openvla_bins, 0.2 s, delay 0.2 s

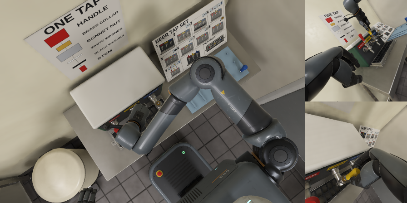R -61 58 1057, -1 19 98, 42 -89 17, 21, tips 16 26 124, 25 65 124, 6 63 124, -13 42 57. L -261 413 1070, 6 -36 93, -6 93 36, 22, tips 17 -27 123, 25 -66 124, 6 -66 125, -14 -66 121. Base. Camera 2107, 0 -19 -98

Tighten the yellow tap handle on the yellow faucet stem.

128 128 128 128 123 100 67 128 128 128 128 128 128 128 130 128 128 128 129 128 128 128 128 128 128 59 128 128 128 128 128 128 128 128 128 128 128 128 128 128 128
